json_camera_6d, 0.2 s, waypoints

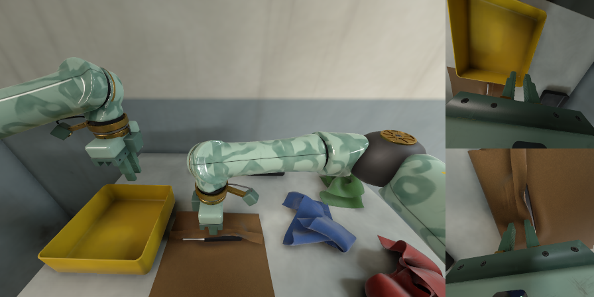R -24 201 391, 0 85 53, -1 53 -85, 20. L -230 62 383, -1 81 59, 0 -59 81, 17. Base. Head 0 32. Camera 1244, 0 -85 -52
{"right": {"position": [-0.024, 0.201, 0.391], "rotation": [1.000, 0.007, -0.004, -0.007, 0.533, -0.846], "gripper": 0.020}, "left": {"position": [-0.230, 0.062, 0.383], "rotation": [-1.000, -0.006, -0.008, -0.003, -0.593, 0.805], "gripper": 0.017}, "base": [0.000, 0.000, 0.000], "head": [0.000, 0.551]}

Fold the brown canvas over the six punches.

{"right": {"position": [-0.024, 0.203, 0.390], "rotation": [1.000, 0.007, -0.003, -0.007, 0.534, -0.845], "gripper": 0.025}, "left": {"position": [-0.230, 0.062, 0.383], "rotation": [-1.000, -0.006, -0.008, -0.003, -0.593, 0.805], "gripper": 0.017}, "base": [0.000, 0.000, 0.000], "head": [-0.002, 0.551]}
